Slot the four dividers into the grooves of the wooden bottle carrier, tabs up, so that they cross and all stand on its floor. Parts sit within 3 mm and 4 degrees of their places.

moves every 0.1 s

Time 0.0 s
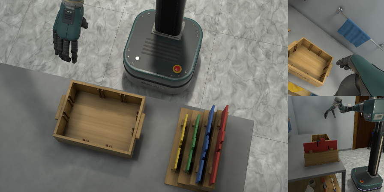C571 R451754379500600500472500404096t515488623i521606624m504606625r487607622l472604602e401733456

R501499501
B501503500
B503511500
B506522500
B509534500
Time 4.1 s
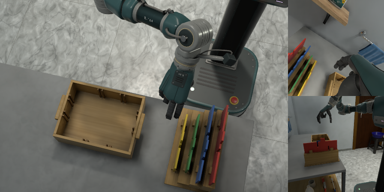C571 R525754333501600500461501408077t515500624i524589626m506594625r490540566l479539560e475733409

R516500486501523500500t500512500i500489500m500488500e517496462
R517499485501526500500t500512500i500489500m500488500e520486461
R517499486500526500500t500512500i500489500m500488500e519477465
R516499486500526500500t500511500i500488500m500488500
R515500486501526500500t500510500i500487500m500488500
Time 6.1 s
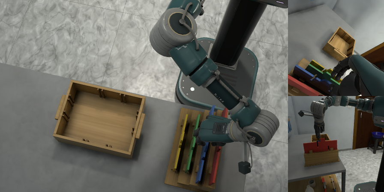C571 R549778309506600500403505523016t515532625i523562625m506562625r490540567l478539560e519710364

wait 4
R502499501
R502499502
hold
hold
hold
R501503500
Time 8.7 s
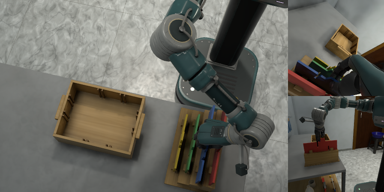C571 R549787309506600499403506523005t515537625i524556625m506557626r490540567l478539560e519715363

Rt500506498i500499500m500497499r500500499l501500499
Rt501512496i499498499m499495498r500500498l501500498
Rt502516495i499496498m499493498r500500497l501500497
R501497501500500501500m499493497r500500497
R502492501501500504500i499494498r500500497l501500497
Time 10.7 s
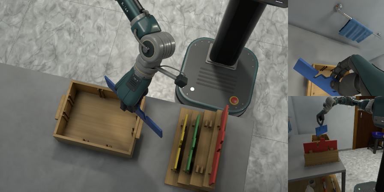C571 R491764336502600501437502422002t515540624i524557625m506556626r490543556l478542551e472708426

R441512529500466500500e490539573
R449522526500470501500e497534556
R459530520499476501500e501526538
R472530515499483501500e502517523
R484523509500490500500
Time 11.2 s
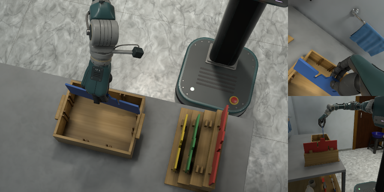C571 R469776346501600500474501403002t515540624i524557625m506556626r490543556l478542551e470722452

R494512505500495500500
hold
hold
Rt500512496m500492496
hold
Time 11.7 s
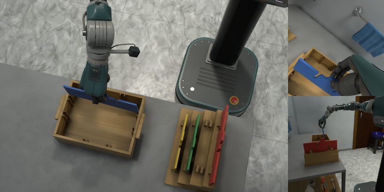C571 R468778347501600500477501403002t515540624i524556625m506556626r490543556l478542551e470723453

R502500501500500501500
R503500501500498503500
R504501501500497505500
R504504500500496505500
R504508500500497503500
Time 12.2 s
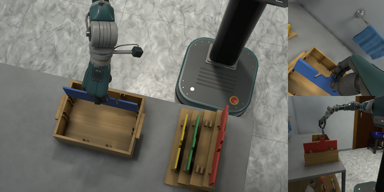C571 R469780347496600500481500402002t515540624i524556625m507556626r490543556l478542551e470724453

R503512501
R502514501
R501512501
R501507500
hold
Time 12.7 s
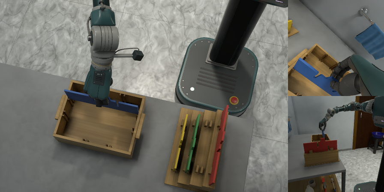C571 R469785347496600500482500402002t515540624i524556625m507556625r490543556l478542551e470724452

R502500501
hold
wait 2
R501503500500500501500
R501508500
R501516500501500501500
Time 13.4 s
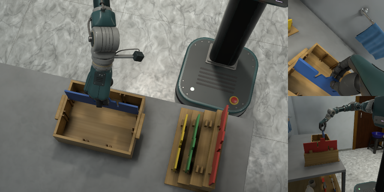C571 R469787347495600500482499402002t515540624i524556625m507556625r490543556l478542551e470724452

R501521501
R502525501
R502525501500501500500
R502522501
R502519501500500500500
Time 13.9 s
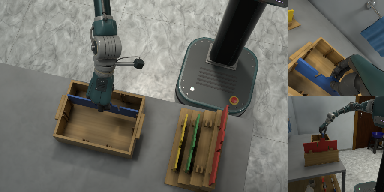C571 R469799347495600502481501402002t515540624i524556625m507556625r490543556l478542551e469725448

R501513500
R501508501
R501503501
hold
hold
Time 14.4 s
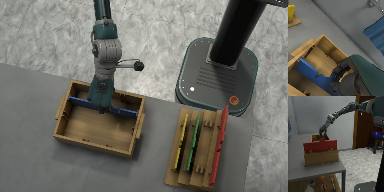C571 R469803347495600501481500402002t515539624i523556625m506556626r490543556l478542551e469725447

Rt501506498i499497499m499496498
R502499500t500499500i500499500m500499500
Ri500501500m500501500
R501497501t500499500i500502500m500502500
R501492501t500499500i500503500m500503500
R502484500t500498500i500503500m500503500
R506474499500503500500t500494500i500505500m500505500r500499504l500499503
R512469496501508500500i500503501
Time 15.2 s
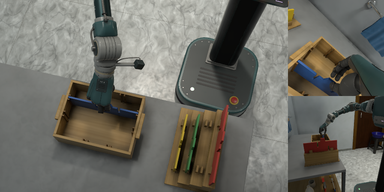C571 R470798347495600502480501402010t515535625i524561625m507560626r490543556l478542551e469725448

R525475489501518499500m500502500r500498507l501498506
R539487482502528498500r500500504l500499503
R552496476502537498500i500499500r500501503l500500503e500495441
R560498473502543497500r500500502l500500502
R564500473501547497500r500500502
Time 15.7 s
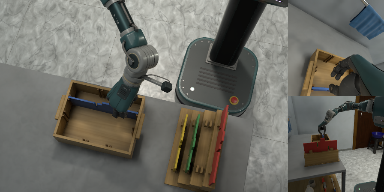C571 R489791338501600506435505424016t515532625i524562626m507562626r490542563l478540557e470722427

R564499473501548497500
R564500473501547496500r500499501l501500501e537497412
R564500474500546496500r500499501e544496420
R558499476499543497500e546502432
R551500480499537497500r500499501l500499501e542506448
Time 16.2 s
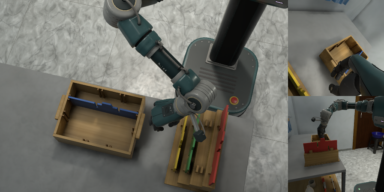C571 R520791324510599502401510493016t515532625i524562626m507562626r490541565l479540558e488721386

R538502486499528497500e532508465
R526503491499519498500
R513505496500510499500
R506510499500504500500
hold
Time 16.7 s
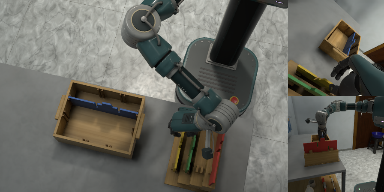C571 R532793320513599498404513523016t515532625i524562626m507562626r490540566l478539559e498724375

hold
hold
R501504500
R500509500
R500516500
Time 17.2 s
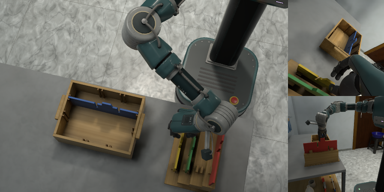C571 R532796319513599498404513523016t515532625i524562626m507562626r490540566l478539559e498726375

R501519500
R501518501
R501512501
R501506501
hold
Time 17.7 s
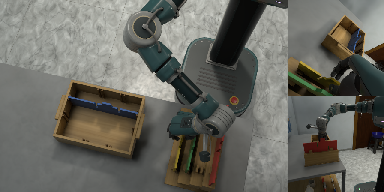C571 R531803319513599497404513523016t515532625i524562626m507562626r490540566l478539559e499730374

hold
hold
Rt500506500i500494500m500494500
hold
Rt500506500i500493500m500494500
Rt500506499i500493499m500494499
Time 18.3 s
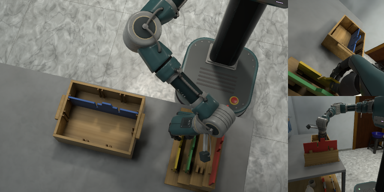C571 R532803319513599497404513523005t515536625i524556626m507557626r490540566l478539559e499730374

Rt500501499i500494499m500494499
Rt501506498i499497499m500497499
Rt501512496i499496498m499497498r500500498l501501498
Rt502517494i498496497m499496497r500500497
R502496500501500504500t501515495i499494497l501501497
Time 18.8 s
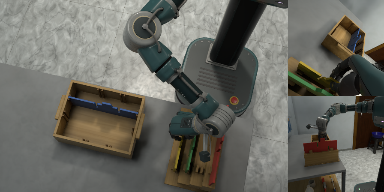C571 R531803319513599498404513523002t515538624i524555625m506555626r490540564l479540558e499730374

R503491500502500510500m500494497r500500497
R504482500502500511500i499492498r500500497l500500498e515484487
R502472500501500507500l500500498
R495459502m499493497r500500497l500500498e502457501
R485451506e494449511
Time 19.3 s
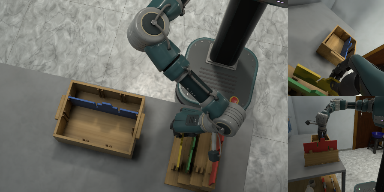C571 R530790319501600500403501523002t515538624i525554626m507555626r490540560l479540554e503720371

R471447510t502513496r500501497l500501498e486447522
R456455516e474464533
R443468519e467480539
R437483521r500501498l500501498e465494541
R436493522e467500542
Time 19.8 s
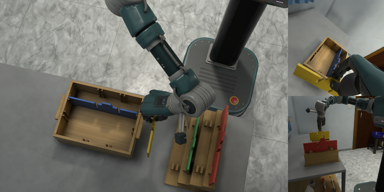C571 R505774328502600500403502523002t515538624i525554626m506555626r490541557l478541552e490704388

R437498522501500501500e471504541
R442499520i497493497r499502499e476504538
R450499518e480508533
R462498514e485510525
R475499510e490508518
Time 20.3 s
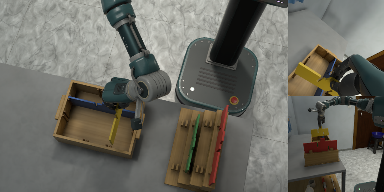C571 R479774336501600500403501523002t515539624i523555626m506555626r490543556l478542551e478706406

R488499505
R497499502
hold
hold
R501501501499500501500
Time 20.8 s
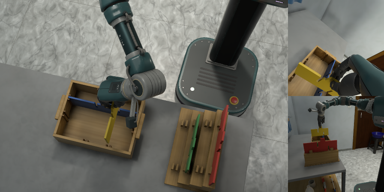C571 R477774337501600500403501523002t515539624i523555626m506555626r490543556l478542551e477707408

R501504500499500502500
R501509500
R502513500
R502517501500501501500
R501518501
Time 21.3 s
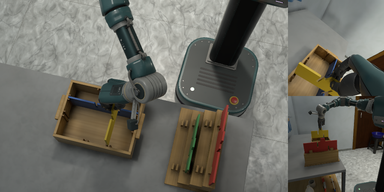C571 R477779337499600500403499524002t515539624i523555626m506555626r490543556l478542551e477709407

R501517501
R502514501
R502510501
R501506501
hold
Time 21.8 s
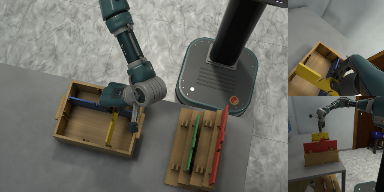C571 R477786337498600500403498524002t515539624i523555626m506555626r490543556l478542551e477712406

hold
hold
R502503500
R502508500
R502515501e501504496
R501521501499499500500e501505496
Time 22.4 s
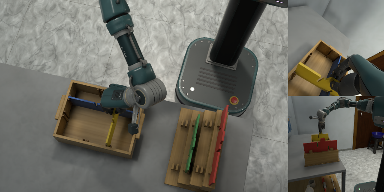C571 R477791337498600500403499524002t515539624i523555626m506555626r490543556l478542551e477713405

R501524501
R501525501
R501522501
R501519501
R502513501
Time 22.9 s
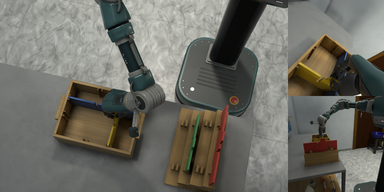C571 R477802337499600499403499523002t515539624i523555626m506555626r490543556l478542551e478718402

R502508501
hold
R501500500
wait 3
Rt501506498i500496499m500496498
R501499501t501500500i500500501m500499500
Rt500499500i500501500m500501500
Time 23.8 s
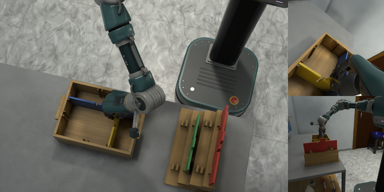C571 R477803337498600499403499523003t515538624i524555626m507555626r490543556l478542551e478719402

R501498501t500499500i499502500m500502500
R501492501t500498500i500504500m500503500
R502482500t500498500i500503500m500503500
R505466500500496500500t500493499i500507499m500507499r500498504l501498502e498485508
R511453498500490500500t500494500r500499504l501497503e497479513
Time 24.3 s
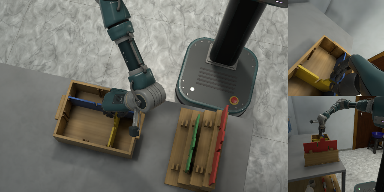C571 R477797337499600499402499522011t515534624i523559626m507560626r490543556l478541551e477716404

R521444495500478500500r500498507l501498506e497475517
R533444492500466500500i501502500l500499505e496477521
R543450489501454500500r500500504e496481521
R549460487501448500500r500500502l500500502e496487520
R552476486500445500500r500500502l500500502e495496518
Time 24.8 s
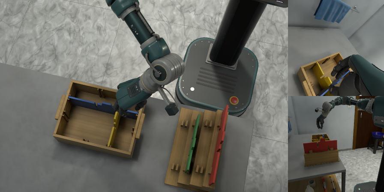C571 R494772332500600499408499461020t515529625i524564625m507564625r490541564l478539558e476705413

R552489486500444499500e495501515
R552497486500443499500e496504510
R552499486500444499500r500499501e498504504
R553501487500444500500e500504497
R553500486500444500500e503502489
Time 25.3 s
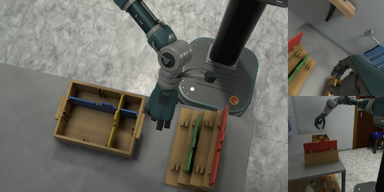C571 R519769325501600500481500402020t515529625i524564625m507564625r490540566l478539559e475706416

R551500486500446499500e505502483
R548500486500449499500e508505475
R546501487499451499500e508515471
R546500487499452499500e509531465
R545501488500453499500e515535458
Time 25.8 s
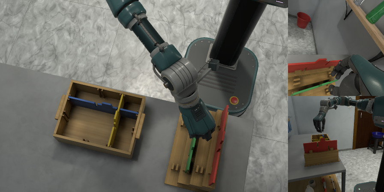C571 R543768318500600500564500423020t515529625i524564625m507564625r490540566l478539559e479710402

R544501489501454499500
R539501491500460499500
R530502494500469499500
R519504497499481500500
R509508499499491500500
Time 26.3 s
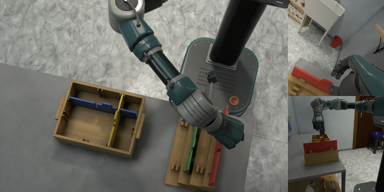C571 R559769314501600500597499474020t515529625i524564625m507564625r490540566l478539559e489720384

R503508500500497500500
R501505500
hold
hold
hold
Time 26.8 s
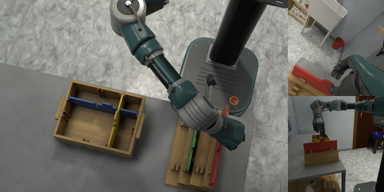C571 R560771314501600500597499477020t515529625i524564625m507564625r490540566l478539559e490722383

R502503502
R502507502500500501500
R501513502
R501516501
R501515501e500505500
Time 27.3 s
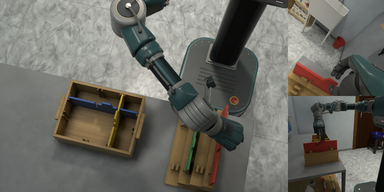C571 R560777314501600501597500477020t515529625i524564625m507564625r490540566l478539559e490724383

R501510501
R502504501
R502502501
hold
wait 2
R501499501t500506500i500495500m500496500
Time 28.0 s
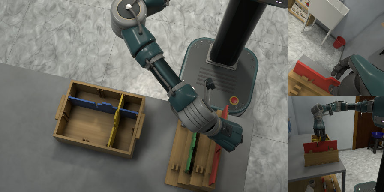C571 R560779314501600501597500477020t515529625i524564625m507564625r490540566l478539559e490725383

hold
Ri500494500m500496500
Rt500505500i500494500m500495500
Rt500505500i500494500
Rt500505500i500494500m500495500
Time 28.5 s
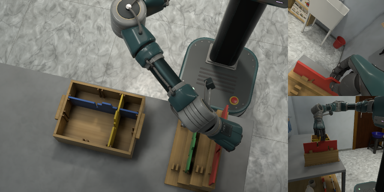C571 R560779314501600501597500477007t515536625i524557626m507558625r490540566l478539559e490724383

Rt500501499i499498499m500495500
Rt500500499i499499499m500495500
Rt500507498i499496498m500499499
Rt501513497i499494499m499499499r500501498l501500499
Rt502518495i499492498m499497497r500500497l501501497
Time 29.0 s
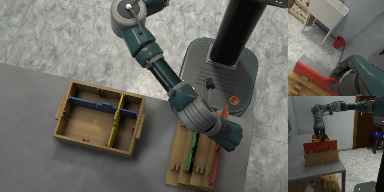C571 R560779314501600501597500477003t515537625i524554626m507555625r490540566l478539559e490724383

Ri498491497m499495497
R501496501i498490496m500494497r500500497
R501490501i497490496r500500497l501500498
R501478501t501515495l500500498
R500466501r500500497l500500498
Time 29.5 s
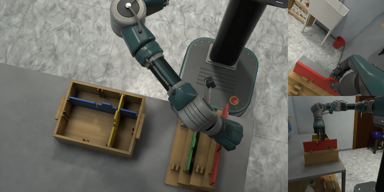C571 R560775314501600501597500477002t515538625i524554626m507555625r490540561l479540555e490723384

R493462502500504500500e495482508
R482469504500510500500t502515495r500501497l500501498e490483514
R466481507500517500500e481487527
R452492510500523500500
R442498512500528500500r500501498l500501498
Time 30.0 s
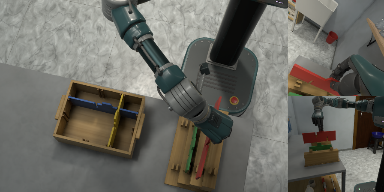C571 R547763316501600500590500457002t514538625i524554626m507556625r490541558l478541553e483716394

R438499513500530500500
R437499513500530501500e479497548
R437499513500531501500t503515495r500502499
R438499513500531501500
R437500513500531500500
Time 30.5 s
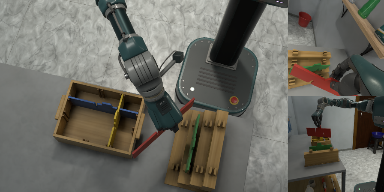C571 R515763323501600500556500417002t514538625i524554626m507556625r490543556l478542551e472716418

R437500513500530500500
R437500513501531500500e495502531
R438501513501531501500
R438505512500530501500
R444513512500527501500
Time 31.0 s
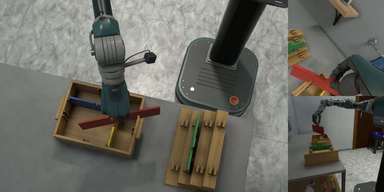C571 R482764329502600500505500400002t515538625i524554626m507556625r490543556l478542551e470718434

R452523510500523501500
R465525508500518501500
R478520506500512501500
R489510503500506501500
R497504501500502501500
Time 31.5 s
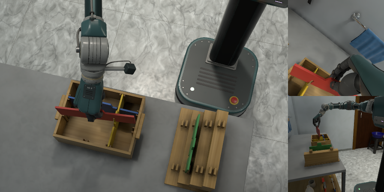C571 R465774332501600500477501403002t515538625i524554626m507556625r490543556l478542551e469722438

R501500500
hold
hold
hold
hold
R502499501499503501500
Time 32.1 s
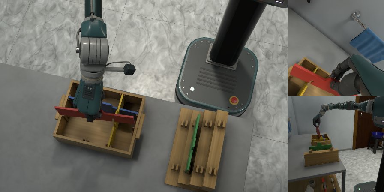C571 R465774332501600500477500403002t515538625i524554626m507556625r490543556l478542551e469722438

R502501501499506502500t504515495
R502505501500507502500
R502509501500507502500e500499499
R503514501e500499498
R502517501
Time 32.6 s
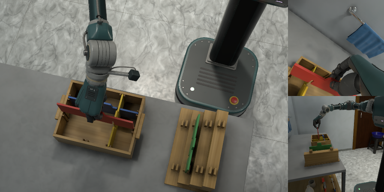C571 R466779332498600500467499405002t515538625i524554626m507556625r490543556l478542551e469722438

R502518501
R501516501
R501511501
R501507501
hold
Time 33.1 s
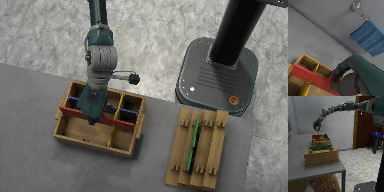C571 R466785332498600500467499405002t515538625i524554626m507556625r490543556l478542551e469723437

hold
hold
R501502501
R501508500
R501516500
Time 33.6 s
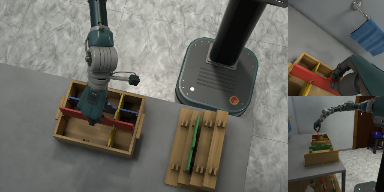C571 R465788332498600500467499405002t515538625i524554626m507556625r490543556l478542551e469723437

R502521500
R502525501
R502525501
R502523501
R501519501
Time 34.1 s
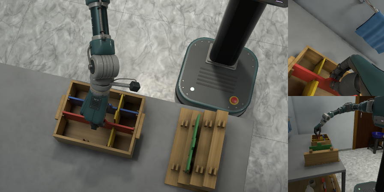C571 R466800332498600500467499406002t515538625i524554626m507556625r490543556l478542551e469726434

R501513501
R501507501
R502503501
hold
hold
Rt503511497i498492498m499495498
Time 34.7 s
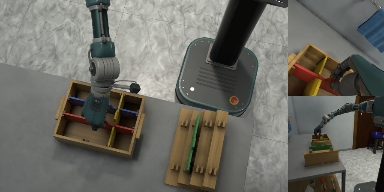C571 R465803332498600500467499406002t515538625i524554626m507556625r490543556l478542551e469727433

R501498501t501504499i499497499m500498499
Rt500499500i500501500m500501500
R501498501t500499500
R502492500t500499500i500502500m500502500
R502484500501499500500t500498500i500503500m500503500
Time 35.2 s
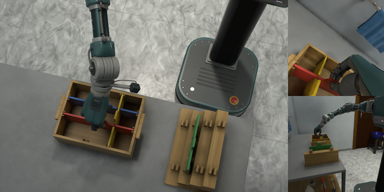C571 R465801332498600500467499405006t515536625i524555626m507557626r490543556l478542551e469727434

R505471499500497500500t500495500i500507500m500506500r500499501l500499501
R510462499500494500500t500493499i500508499m500507500r500499502
R523461495500486500500m500504500r500498506l501498505e501489501
R537470491501477500500t500497499r500499504l501499503e501488493
R551483487501468500500r500497504l500499503
